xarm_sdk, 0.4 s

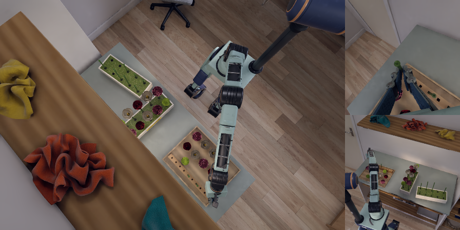R 711 429 162, 40 41 -82, 71 -71 0, 7. Base. Camera 647 80 1260, -13 -12 -98, -66 75 0
arm.set_servo_cartesian([710.7, 428.9, 162.2, -179.7, -35.2, 44.9])
arm.set_gripper_position(40)
base.move(0.0, 0.0, 0.0)

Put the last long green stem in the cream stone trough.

arm.set_servo_cartesian([710.7, 428.9, 183.2, -179.7, -35.3, 44.9])
arm.set_gripper_position(0)
